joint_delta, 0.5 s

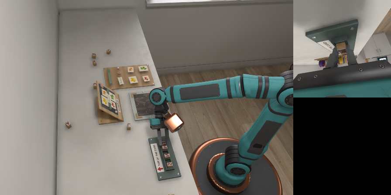R joints 11 -5 123 40 86 -127, 514 55 862, -17 68 -71, -97 -24 0, 23. Base. Camera 656 699 1907, -4 -66 -75, -100 -4 8

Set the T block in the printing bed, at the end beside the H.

R500501501500500499521 B500500500
